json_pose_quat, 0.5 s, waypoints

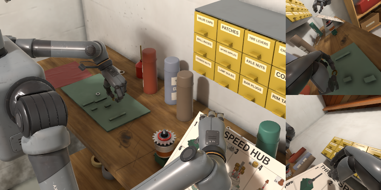R 472 -359 1131, 62 55 -56, 40 39 83, 12, tips 17 32 124, 25 61 124, 6 61 124, -14 61 121. L 504 186 942, 0 0 -100, -20 98 0, 6, tips 17 -29 108, 25 -59 110, 6 -45 67, -13 -41 60. Base. Camera -139 -918 1780, 48 68 -54, 80 -60 -5
{"right": {"position": [0.472, -0.359, 1.131], "rotation": [0.196, 0.351, 0.810, 0.427], "gripper": 0.012, "thumb": [0.017, 0.032, 0.124], "index": [0.025, 0.061, 0.124], "middle": [0.006, 0.061, 0.124], "ring": [-0.014, 0.061, 0.121]}, "left": {"position": [0.504, 0.186, 0.942], "rotation": [0.001, -0.100, 0.995, -0.001], "gripper": 0.006, "thumb": [0.017, -0.029, 0.108], "index": [0.025, -0.059, 0.110], "middle": [0.006, -0.045, 0.067], "ring": [-0.013, -0.041, 0.060]}, "base": [0.000, 0.000, 0.000]}

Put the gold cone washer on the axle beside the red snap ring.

{"right": {"position": [0.473, -0.358, 1.131], "thumb": [0.017, 0.032, 0.123], "index": [0.025, 0.062, 0.125], "middle": [0.006, 0.061, 0.125]}, "left": {"position": [0.499, 0.114, 0.992], "rotation": [0.001, -0.099, 0.995, -0.001], "gripper": 0.000, "thumb": [0.018, -0.033, 0.106], "index": [0.025, -0.055, 0.108]}}
